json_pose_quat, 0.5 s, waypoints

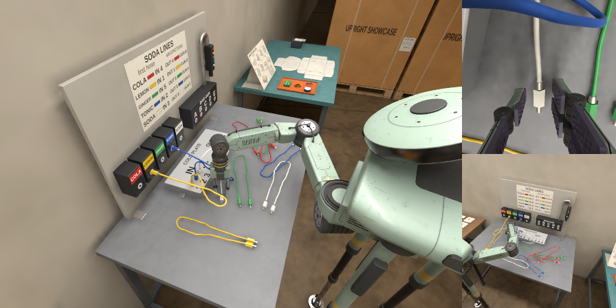R 688 -4 41, -10 13 -99, -82 -58 0, 32. Base. Camera 247 582 915, 41 -62 -66, -84 -54 -1
{"arm": {"position": [0.688, -0.004, 0.041], "rotation": [0.036, -0.885, 0.459, 0.073], "gripper": 0.032}, "base": [0.000, 0.000, 0.000]}

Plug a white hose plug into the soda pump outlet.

{"arm": {"position": [0.688, -0.004, 0.020], "rotation": [0.037, -0.885, 0.459, 0.072]}}
